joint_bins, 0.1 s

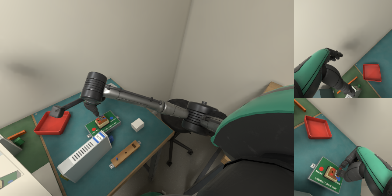R joints 42 25 -50 113 20 -92 42, 476 -45 107, 0 -8 -100, 98 20 -1, 0, tips 16 35 125, 16 52 126, 6 44 68, -10 41 61, -21 40 55. L joints 76 36 -43 98 50 -101 40, 560 171 335, 0 0 -100, -100 0 0, 96, tips 15 12 123, 21 -106 124, 4 -106 125, -13 -107 122, -28 -104 102. Torso joints 317. Base. Camera 95 -44 526, 59 -38 -71, -52 -85 3

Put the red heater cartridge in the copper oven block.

124 130 133 130 133 132 129 0 128 128 128 128 128 128 128 128 128 128 128 128 128 128 128 128 128 128 128 128 128 128 255 128 128 128 128 128 128 128 128 128 128 128 128 128 128 128 128 128 128 128
